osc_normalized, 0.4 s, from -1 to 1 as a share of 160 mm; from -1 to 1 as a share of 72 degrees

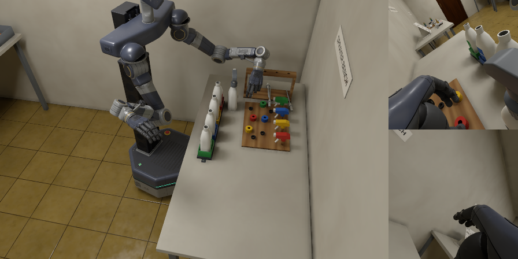R 381 -498 309, 74 -20 -65, 62 -17 76, 96, tips 15 -12 123, 21 106 124, 4 106 125, -13 107 122, -28 104 102. L 565 163 162, -7 -19 -98, -27 95 -16, 37, tips 15 -21 124, 24 -73 125, 6 -73 125, -10 -40 66, -22 -39 60. Base. Camera 1036 -1242 1331, -37 61 -71, 87 50 -3

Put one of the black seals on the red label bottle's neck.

[0.000, 0.002, 0.001, 0.000, 0.000, 0.000, -1.00, 0.000, 0.000, 0.000, 0.000, 0.000, 0.000, 0.000, 0.000, 0.000, 0.000, 0.000, 0.000, 0.000, 0.000, 0.000, 0.039, 0.180, -0.246, 0.065, -0.045, -0.210, 0.23, 0.000, 0.000, 0.000, 0.000, 0.000, 0.000, 0.000, 0.000, 0.000, 0.000, 0.000, 0.000, 0.000, 0.000, 0.000, 0.000, 0.000, 0.000]
